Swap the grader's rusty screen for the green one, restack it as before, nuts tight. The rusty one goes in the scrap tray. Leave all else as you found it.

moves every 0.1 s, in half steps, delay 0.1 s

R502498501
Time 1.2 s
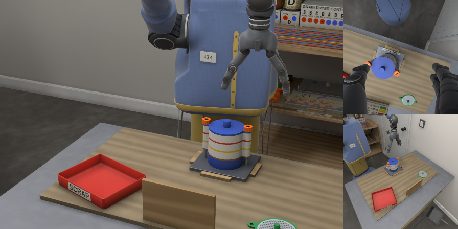C525 R563657638500600501598500482152t500408677i515590678m485590678e477557709

B503502500
B512507500
B522514500
B532520500
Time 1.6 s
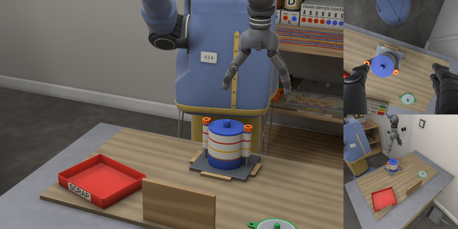C525 R564656635501600500598499482152t500408677i515590678m485590678e478557707

B540524500
B545527500
B547529500
B546528500
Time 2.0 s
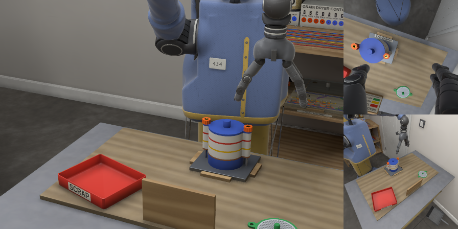C525 R572657614500600501598500482152t500408677i515590678m485590678e485558689

B541525500
B534521500
B525516500
B515509500
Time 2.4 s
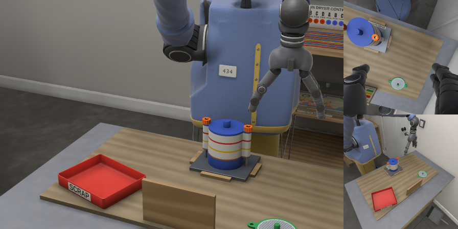C525 R580657595500600501598500482152t500408677i515590678m485590678e494557667

hold
hold
hold
hold
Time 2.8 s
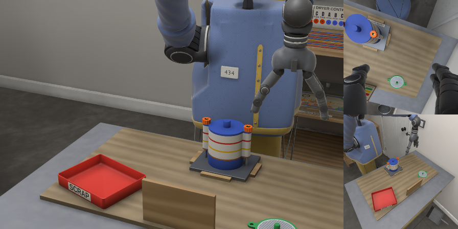C525 R580656594501600501598500482152t500408677i515590678m485590678e494557666

hold
hold
hold
hold
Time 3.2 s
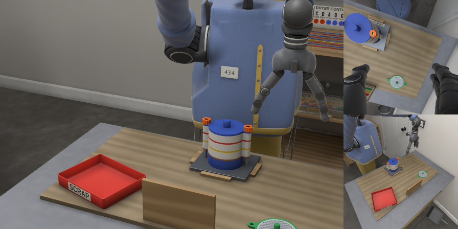C525 R580657594500600501598500482152t500408677i515590678m485590678e494557665

R497502505498512500500t500507500i500493500m500493500
R490508509498528500500t500512500i500488500m500488500e491498504
R477514514498550500500t500511500i500489500m500489500e479498507
R470516520500568500500t500509499i500490499m500490499e459514493
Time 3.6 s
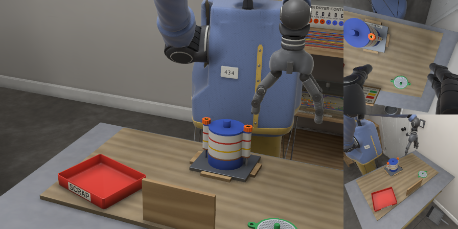C525 R577659595500600500592500461138t500419677i515579679m485579679e491557667

R462524521500582500500t500507499i500489499m500489499e442532481
R458528522500588500500t500506500i500489500m500489500e437538478
R459528524500590500500t500506500i500488500m500488500e438538480
R460524524500588500500t500507500i500487500m500487500e440536483
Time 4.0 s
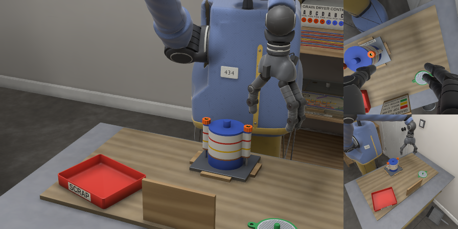C525 R568665600500600500550500413117t500427677i515566678m485566678e478564663

R468520520500574500500t500508500i500488500m500488500e457524494
R481512515500550500500t500508500i500488500m500488500e480500509
R492506508500526500500t500509500i500488500m500488500e497488511
R499500504500510500500t500509500i500488500m500488500e501492506
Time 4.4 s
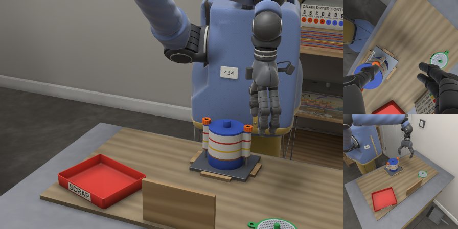C525 R562669603500600499511500401092t500437677i515551678m485551678e472565664

Rt500510500i500488500m500488500
Rt500510500i500488500m500488500
R502498501t500509500i500488500m500488500
Rt500511500i500488500m500488500
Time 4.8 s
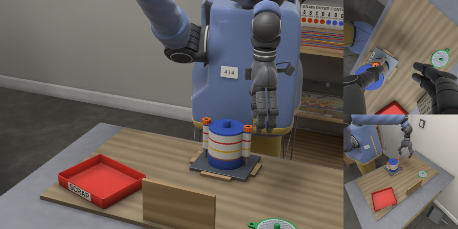C525 R562669603500600500510500401066t500449677i515537678m485537678e472564665

Rt500512500i500489500m500489500
R505496503t500512500i500495500m500495500
R507496502t500512500i500496500m500496500
R505496503t500512500
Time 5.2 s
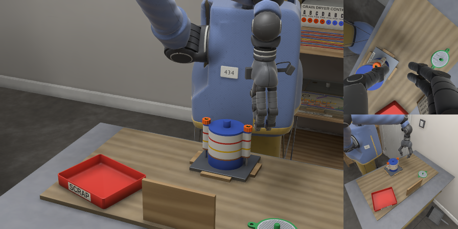C525 R563669603500600500510500401043t500463677i515528678m485528678e472564665

Rt500502499i500497499m500497499
Rt500509497i500491498m500491498
Rt500502500i500499500m500499500
R500500510500498500500t500511498i500494499m500494499
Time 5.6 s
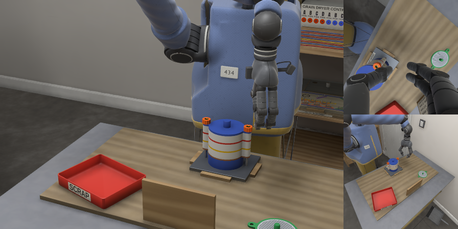C525 R563668603500600500510500401028t500472675i515522677m485522677e472564665

R497504521502496500500t500498501i500504501m500504501
R490510544502492501500t500500501
R483518566500490502500
R481522575500488500500e451506518
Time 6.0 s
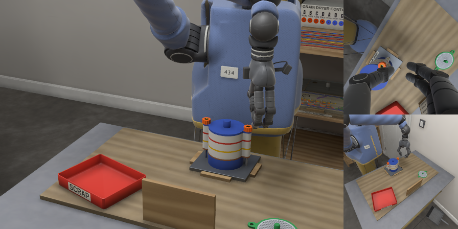C525 R561671610499600501515501401030t500472676i515525678m485525678e469565666

R480526573500486500500e453506518
R484524555500490500500e465508508
R493518532502494500500
R499510515
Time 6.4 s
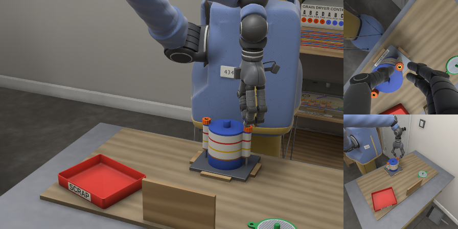C525 R557677624500600500523500403031t500472676i515526678m485526678e459566669

hold
hold
hold
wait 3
R502498500
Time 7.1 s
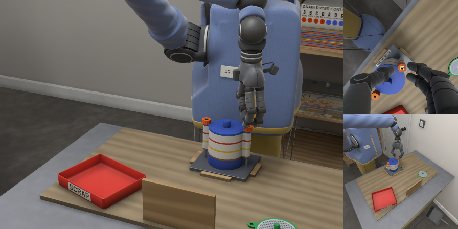C525 R557677624500600501523501403031t500472676i515526678m485526678e459566669

hold
hold
hold
R502504501500502500500
R502510501498504500500
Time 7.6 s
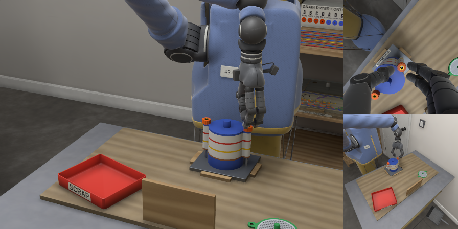C525 R556677624500600501523501403031t500472676i515526678m485526678e459566669

R502514501498506500500
R505516503
R504514501500502500500
R502510501
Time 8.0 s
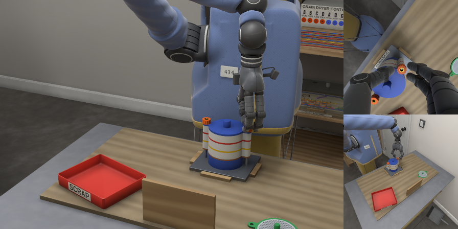C525 R557681624500600500520500402031t500472676i515526678m485526678e458568667

hold
R502502501
R502502501
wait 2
R502498501t500499501
R502494501
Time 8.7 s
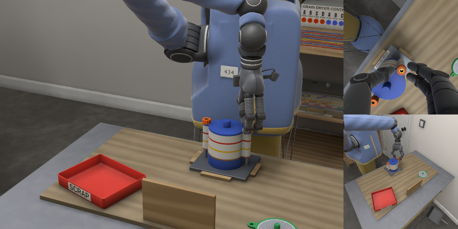C525 R557682624500600500520500402030t500473676i515526678m485526678e458569666

hold
hold
hold
R502496501t500510499i500492500m500492500
Rt500504499i500498500m500498500
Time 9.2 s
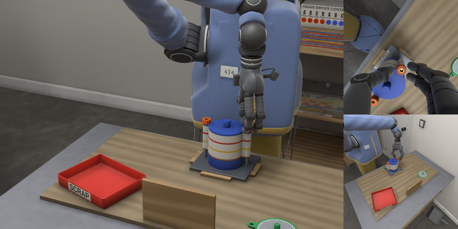C525 R557681624500600500520500402028t500474677i515525678m485525678e458569667

R500498502500498500500t500512496i500491498m500491498
R500498502t500505500i500495500m500495500
Rt500503501i500496501m500496501
R502498501500498500500t500499500i500500501m500501500
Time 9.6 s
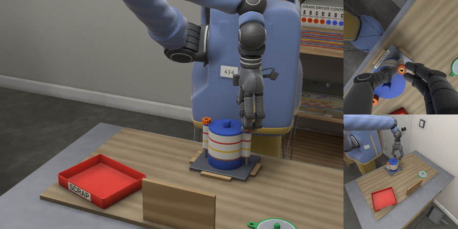C525 R557681624500600500521500402016t500480676i515519678m485519678e458569667

R502498501500496500500t500510495i500492496m500493496
R502500501500494502500t500521490i500484493m500485493
R502498501500488502500t500526487i500480491m500481492e503496503
R502498501500480500500t500524488
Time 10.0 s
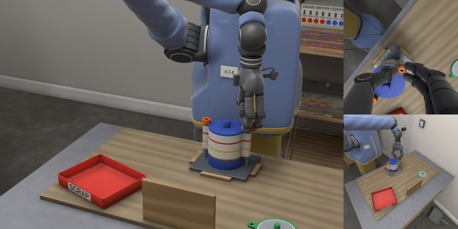C525 R557681624500600500525501403012t500482675i515517677m485517676e458569667

R502498501500464500500t500523489
R502498500500454500500t500519492i500484494m500486495e502492508
R502498501500468500500t500515493i500488495m500488496
R502498501t500512496i500491497m500492498
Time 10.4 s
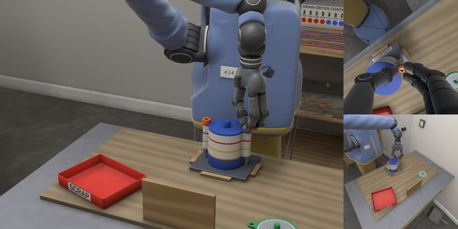C525 R556681624500600501549500413011t500483675i515517677m485516676e459567668

Rt500508497i500493498m500494498
Rt500505498i500496499m500497499
R502500501498496500500t500502499i500499499m500500501
R502500501498476500500
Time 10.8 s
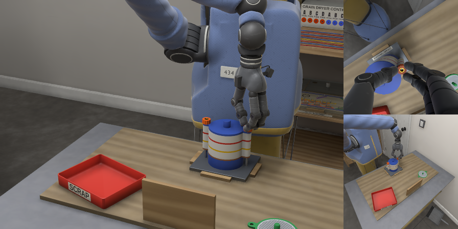C525 R556681624500600500552500414013t500482675i515518677m485517677e459566669

R502500501500454500500i500498499
R502500501500430502500e506488507
R502500500500412502500m500499499
R502500501500404502500e508482515
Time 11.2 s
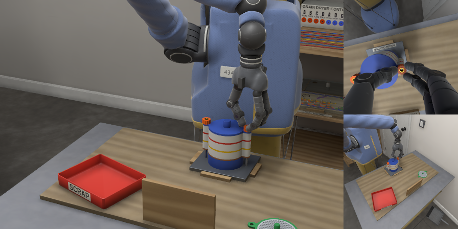C525 R556681624500600500581500442014t500481675i515518677m485517678e460565670

R502500501500406500500
R502500501500406500500e508484515
R502500500502404501500i500498500
R502498501500404502500e513482513
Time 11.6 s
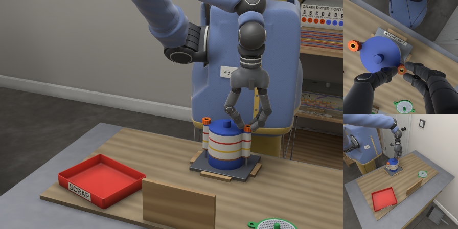C525 R556681623500600500598500519014t500481675i515518677m485517677e463560674

R504500501500406500500m500499500
R502500501500406500500e512484514
R502500501500404500500
R505500503500404502500e516482515
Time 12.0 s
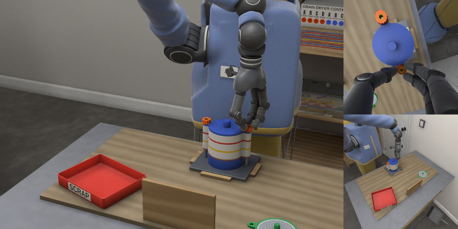C525 R556681623500600500568500573014t500481675i515518678m485517677e465556677

R505500503500406502500
R505500503500406500500e516482515
R503500503500406500500
R503500503500404500500e518480516
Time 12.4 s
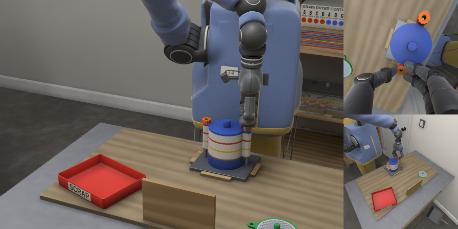C525 R557680623500600500502500600014t500481675i515517678m485517677e469552680

R503500503500402502500
R505500505500402502500
R503500503500402500500e519484518
R503500503500400500500
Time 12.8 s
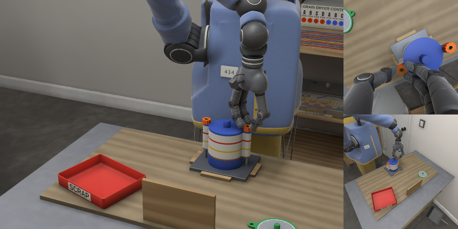C525 R557680623500600500427500569014t500481675i515518678m485517677e475546686

R503500505500400500500e523482519
R503500505500400502500
R501500506500402502500
R501502504500402500500e521484518
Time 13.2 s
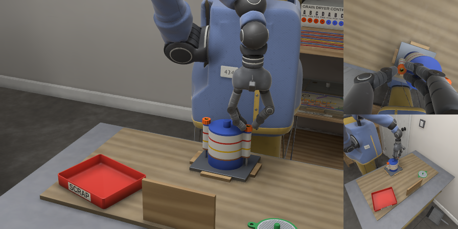C525 R557680623499600500400499499014t500481675i515518678m485517677e481542690

R501500504500402500500
R501500504500402500500
R501502504502400500500e527486518
R499500504500400502500i500497499m500498500
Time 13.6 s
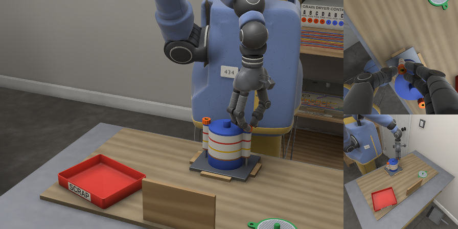C525 R557680624500600500422500438014t500481675i515518678m485518677e484539694

R501500504500402502500t500504499i500496498m500497499
R500500502500406500500e526488514
R500502502500436500500t500505499i500494498m500495499
R502500501500476500500t500506498
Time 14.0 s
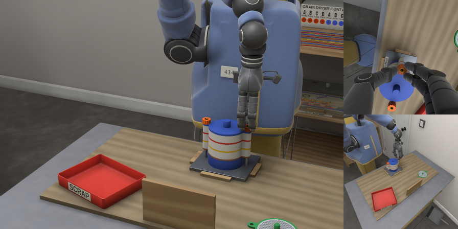C525 R557680624500600500481500402014t500482675i515518677m485518677e491535699

hold
R502502501500500500500t500506498m500494498
hold
Rt500505498m500495498
Rt500502499i500498499m500498499e489508490
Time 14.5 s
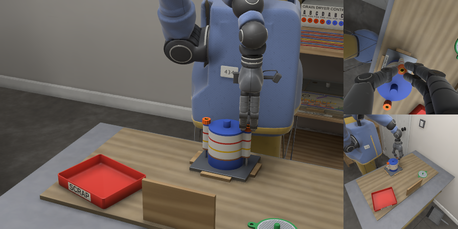C525 R557680624500600500487500401013t500482675i515518677m485517677e492534700

R502502501500504500500t500499500i500501500m500501500e482512484
R502502501500508500500t500498500i500502500m500502500e476514479
R502502501500510500500t500497500i500503500m500503500e474516477
R502500501500520500500t500496500i500504500m500504500e464520472
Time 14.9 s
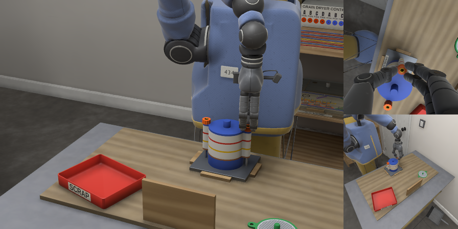C525 R557680624500600500483500401016t500481675i515519677m485519677e488537697

R502496501500534500500t500493501i500507501m500507501e457526467
R502494500500558500500t500494501i500508501m500507501
R504496501500584500500i500504501m500504501
R506496501498596500500
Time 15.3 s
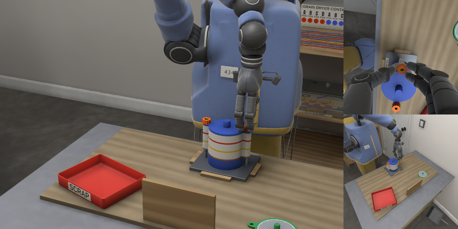C525 R557680624500600501458500409028t500475676i515525678m485525678e482540692

R504498501498598500500
R502498500500596500500e475522475
R502498500500596500500
R504498499500598500500e480522476
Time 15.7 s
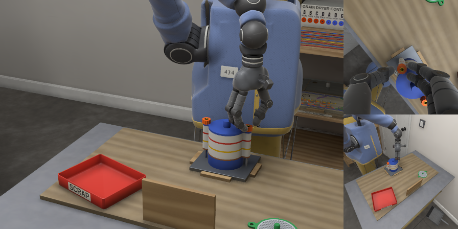C525 R557680624500600500405500470031t500473676i515527678m485526678e475546686

R504500499500598500500
R502498500500598500500e480522478
R500498500500598500500
R500498502498598500500
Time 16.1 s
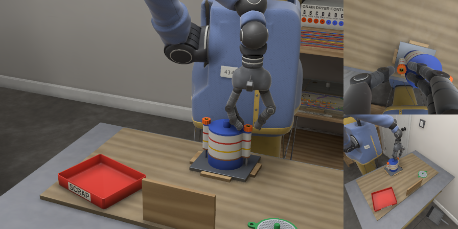C525 R557680623500600501406500535031t500473676i515526678m485526678e471550682

R500500502498598500500e483522479
R502498500500598500500
R502498500500596500500e485522481
R500498500500598500500
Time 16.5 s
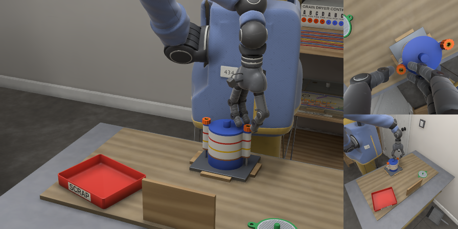C525 R557680623500600500455500589031t500473676i515526678m485526678e467555678

R500496502500600500500e483520481
R500498502500598500500
R501498504500594500500e486520483
R500498502500594500500
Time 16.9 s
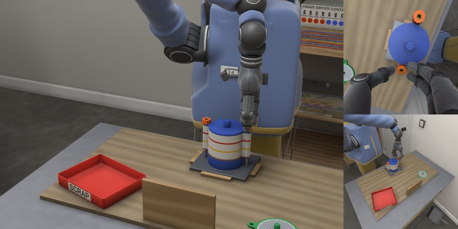C525 R556680623500600500528500596031t500473676i515526678m485526678e464559674

R500498502500594500500e486522485
R500498502500592500500
R503498503500592500500e494510491
R503498503500588500500e498502499
